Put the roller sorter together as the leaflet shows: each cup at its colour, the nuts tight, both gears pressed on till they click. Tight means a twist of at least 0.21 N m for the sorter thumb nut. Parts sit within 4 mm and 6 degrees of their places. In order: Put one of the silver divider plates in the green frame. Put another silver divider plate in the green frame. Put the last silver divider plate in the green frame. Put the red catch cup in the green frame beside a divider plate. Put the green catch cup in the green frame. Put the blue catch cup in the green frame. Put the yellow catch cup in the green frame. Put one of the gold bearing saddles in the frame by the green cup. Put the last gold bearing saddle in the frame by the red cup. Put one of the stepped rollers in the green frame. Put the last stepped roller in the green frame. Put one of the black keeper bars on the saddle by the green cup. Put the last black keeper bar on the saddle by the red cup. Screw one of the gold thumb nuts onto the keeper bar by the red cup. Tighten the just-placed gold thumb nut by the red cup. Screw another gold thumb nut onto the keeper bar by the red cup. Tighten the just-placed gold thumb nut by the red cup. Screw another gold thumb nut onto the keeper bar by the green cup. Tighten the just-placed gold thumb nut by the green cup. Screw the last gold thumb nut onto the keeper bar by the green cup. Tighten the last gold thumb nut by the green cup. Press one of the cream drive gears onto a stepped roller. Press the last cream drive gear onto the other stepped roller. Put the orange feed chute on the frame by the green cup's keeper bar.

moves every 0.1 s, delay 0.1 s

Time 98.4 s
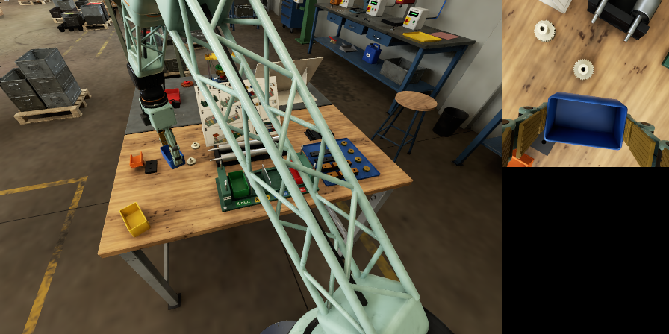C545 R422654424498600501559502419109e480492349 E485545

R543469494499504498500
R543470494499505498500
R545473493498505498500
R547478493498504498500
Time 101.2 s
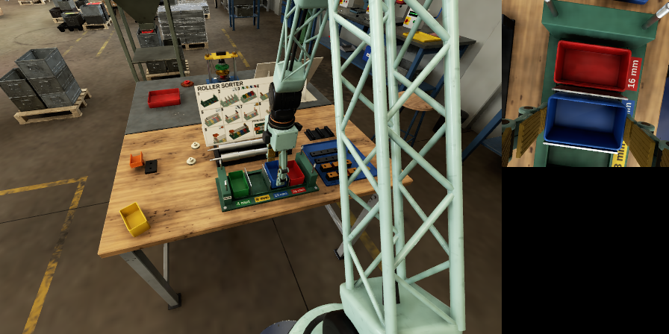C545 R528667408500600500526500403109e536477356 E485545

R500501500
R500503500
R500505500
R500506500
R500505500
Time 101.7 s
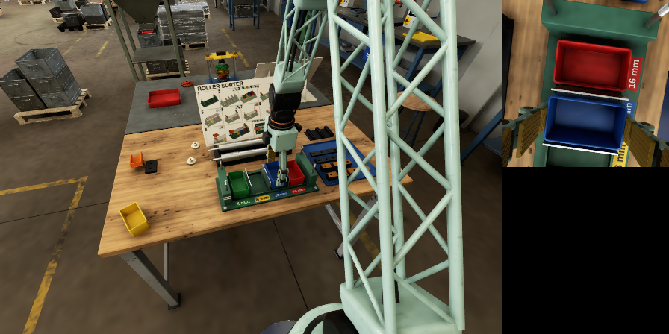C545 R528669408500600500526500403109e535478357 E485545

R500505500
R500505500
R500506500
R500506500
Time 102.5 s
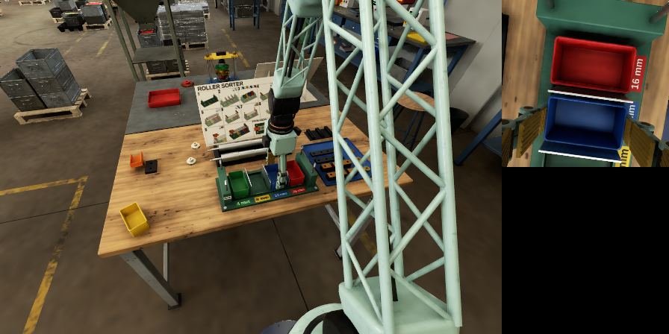C545 R528672408500600500526500403109e535480360 E485545

hold
hold
hold
hold
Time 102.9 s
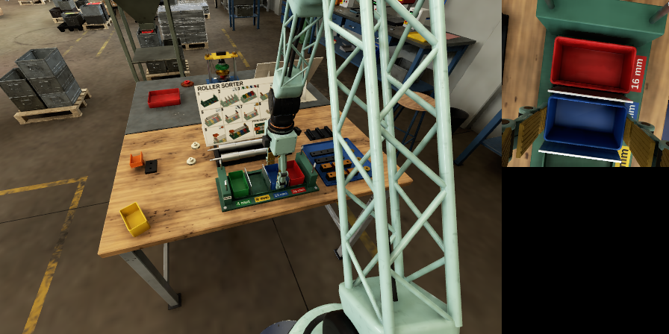C545 R528672408500600500526500403109e535480359 E485545

R500500500500500500515
hold
hold
hold
hold
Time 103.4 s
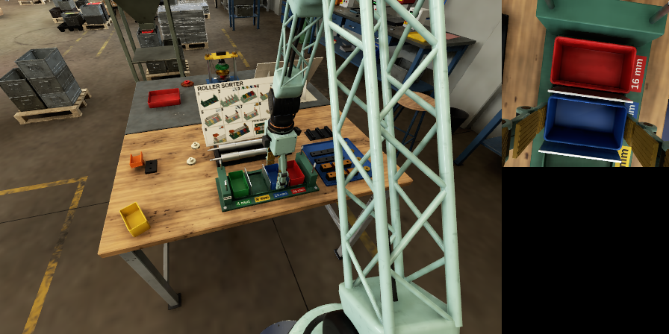C545 R528672408500600500526500403124e535480359 E485545

hold
R500495500
R500485500
R496473499500500500510
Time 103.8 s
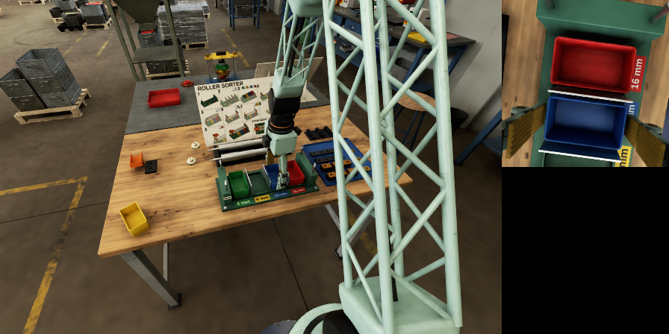C545 R528671408500600500526500403124e535478357 E485545

R490463496
R478462491500498500500
R465469486499496500500
R455477484499496500500
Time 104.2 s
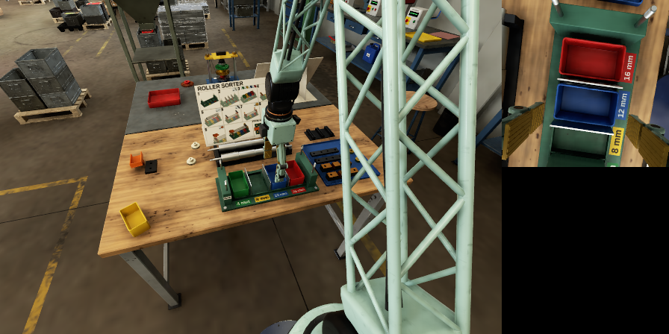C545 R521655405500600501528501404134e531468344 E485545

R452480482499496500500
R453481481499496501500
R453482482499496501500
R452484481498496501500
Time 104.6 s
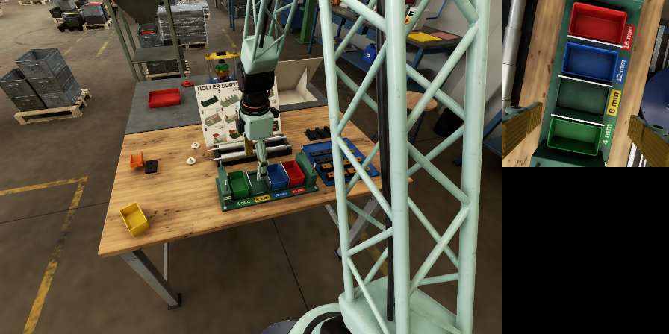C545 R501646397501600501534501406134e521463332 E485545

R451488480498495501500
R450493481499495502500
R449497480499496502500
R449501480499496502500
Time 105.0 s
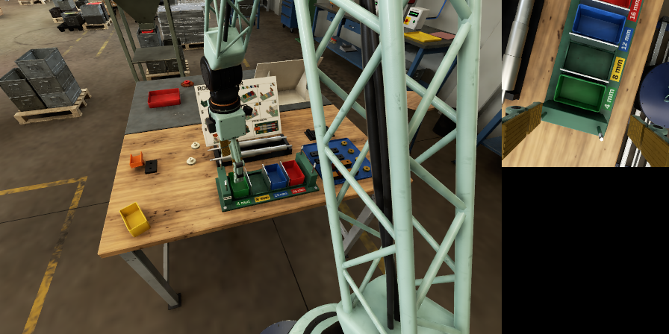C545 R482642390502600501539500408134e513462326 E485545

R449503480498495502500
R449505480498495502500
R450509480499496502500
R450514480499496502500
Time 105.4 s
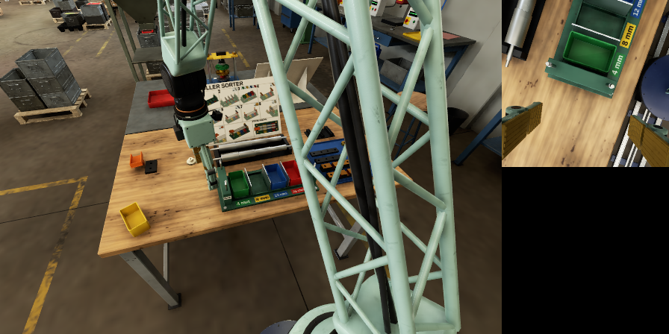C545 R457643380502600501546500411134e497465322 E485545

R450514481499495502500
R450514481499495502500
R451514480499496503500
R451514480499496503500
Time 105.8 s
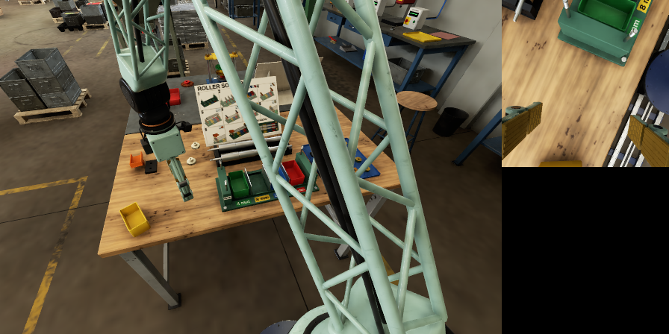C545 R436648372502600501552499414134e482470320 E485545

R451514480499496502500
R450514480499496502500
R450514481500495502500
R452514482500495502500
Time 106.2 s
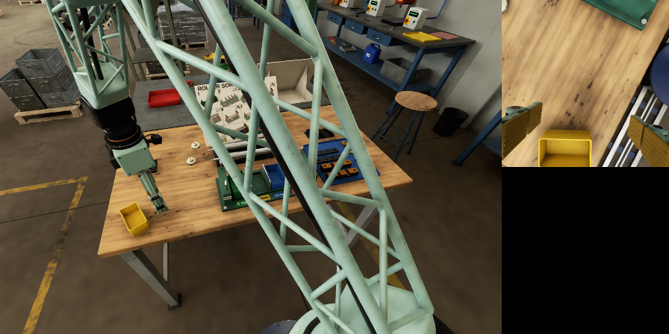C545 R417653364502600500556499417134e471476318 E485545

R455516482499496502500
R466518486499497503500
R481519492
R494515497
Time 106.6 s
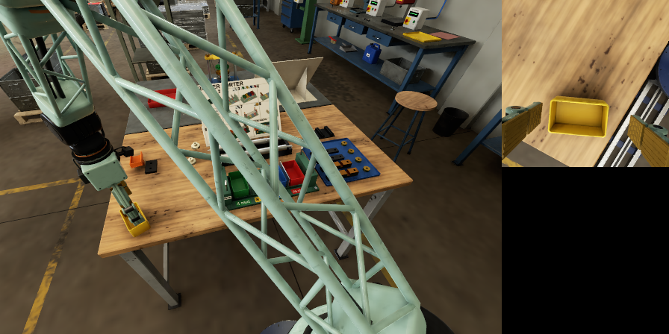C545 R398661357502600500561499421134e457485316 E485545

R498508500500500502500
hold
hold
R498508501500498501500
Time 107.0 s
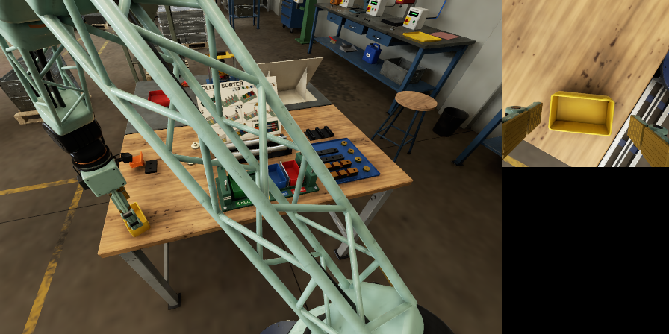C545 R397664357500600500561500421134e456485316 E485545

R495515502500497500500
R495521502500498500500
R497520501
R500517500
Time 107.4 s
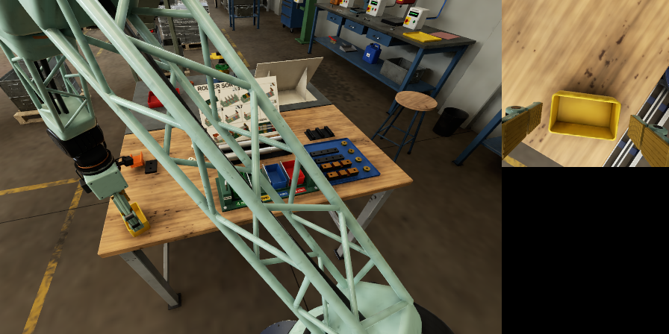C545 R395669357501600500563499423134e453489318 E485545

R500514500
R500507500
R500502500
hold
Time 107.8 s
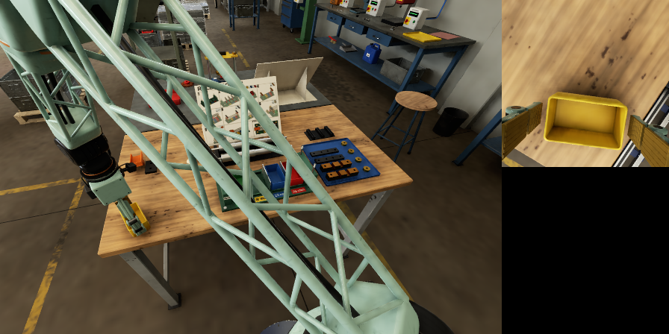C545 R395675357500600500564500423134e450493320 E485545

R500500500500500500466
hold
hold
hold
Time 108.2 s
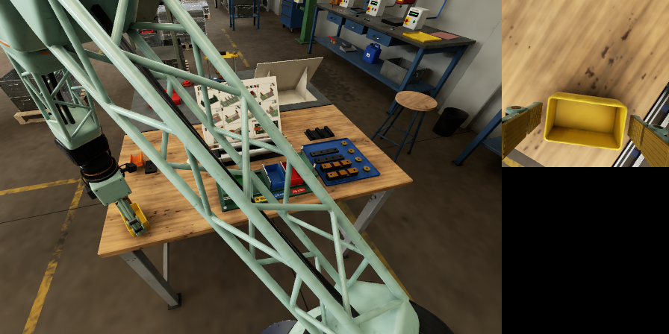C545 R395675357500600500564500423127e450493320 E485545

hold
hold
hold
hold
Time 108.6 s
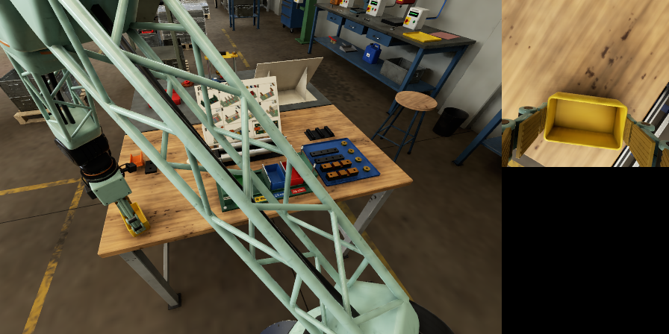C545 R395675357500600500564500423109e450493320 E485545

R501491500
R505481502
R517472506500501500500
R529471512500503500500
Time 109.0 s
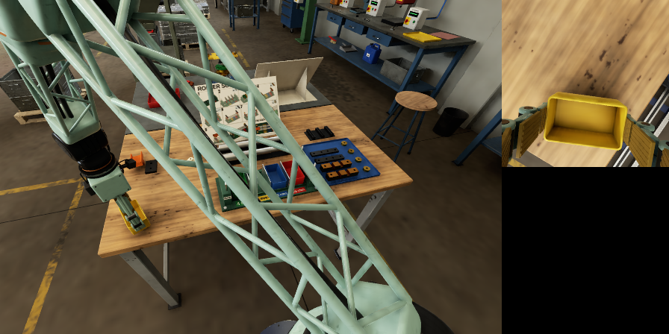C545 R399668358500600501563501422109e456487319 E485545

R538473515499505500500
R542476517499505499500
R544478518499505498500
R544478518500505498500
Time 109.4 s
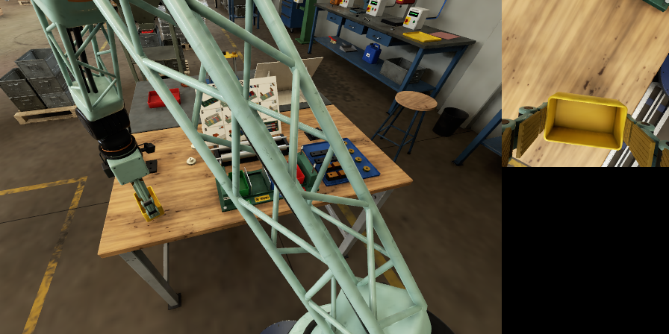C545 R416657365498600500557501418109e471477320 E485545

R544478518500505498500
R543478517500504498500
R544478517500504497500
R544478517500505498500
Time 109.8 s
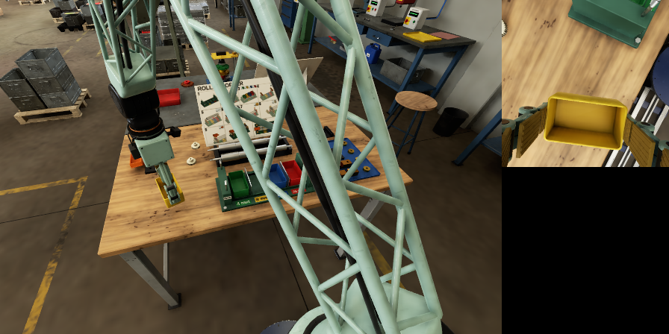C545 R435647373498600500552501414109e486469321 E485545

R544478517500505498500
R544478518500505498500
R544481518500505498500
R546485519500505497500
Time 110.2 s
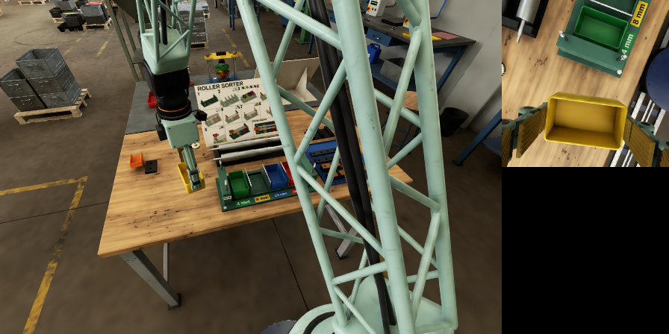C545 R452639380498600500546501411109e498464320 E485545

R547490519500505497500
R548495519500505498500
R548499520500505498500
R549500520500506498500
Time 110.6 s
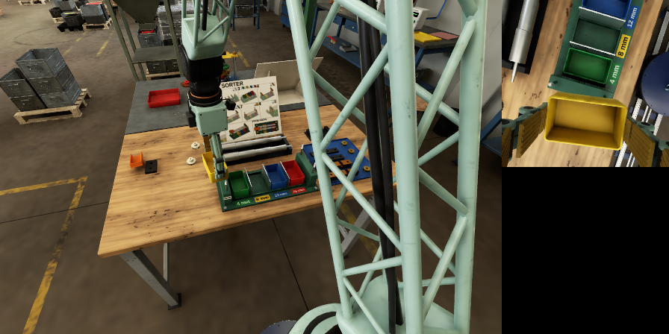C545 R476635389498600499538500408109e513460323 E485545

R548503520501506498500
R547507519501505498500
R544517517501504497500
R540527516501504497500
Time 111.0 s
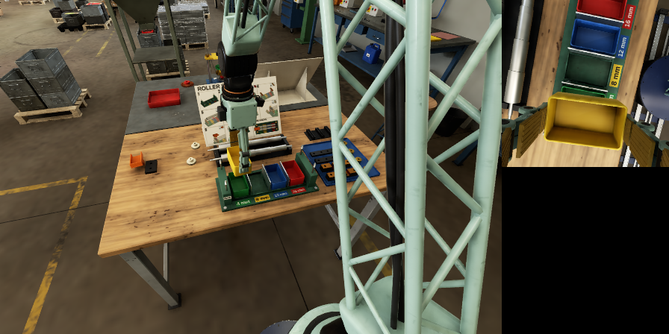C545 R496638397498600499531500405109e523461329 E485545

R534532514501504498500
R527532511501504498500
R517532507
R509532504
